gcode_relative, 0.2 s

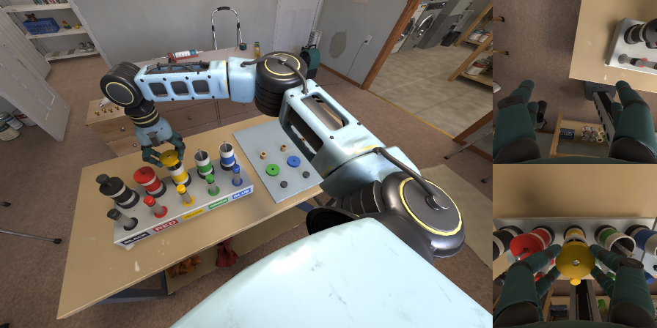R 523 -40 205, -1 -1 -100, -17 -99 1, 37, tips 19 -26 130, 19 28 131, -19 30 131, -19 -28 131. L 442 362 323, 0 0 -100, 0 -100 0, 112, tips 19 66 131, 19 -66 131, -19 -66 131, -19 66 131. Base. Head -35 52. Camera 115 -42 590, 50 -36 -79, -58 -81 0

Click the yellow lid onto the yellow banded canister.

T1 G91 G1 X-0.2 Y0.5 Z-3.4 A0.0 B0.0 C0.0 S22.0
